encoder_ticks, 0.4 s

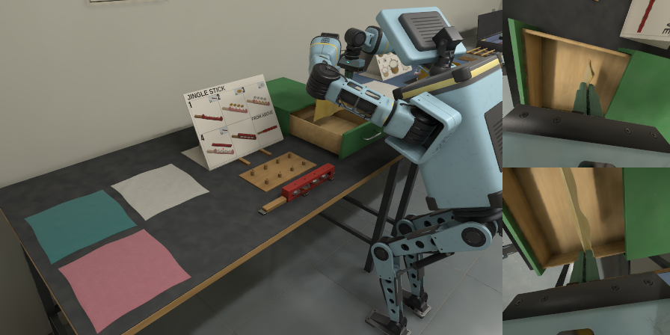R joints 139 19 -87 82 105 -100 -25, 540 -68 218, 0 1 -100, 100 -1 0, 2. L joints 139 26 -87 86 105 -101 -29, 540 119 222, 0 0 -100, 100 -1 0, 2. Torso joints 337. Base. Camera -341 1409 749, 61 -61 -51, -69 -72 3
3625,2261,1058,2977,3246,912,1769,2,3631,2343,1056,3027,3243,896,1722,2,337,0,0,2048

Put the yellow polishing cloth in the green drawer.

3601,2219,1045,2848,3208,917,1677,4,3608,2289,1041,2893,3205,906,1635,5,337,0,0,2048
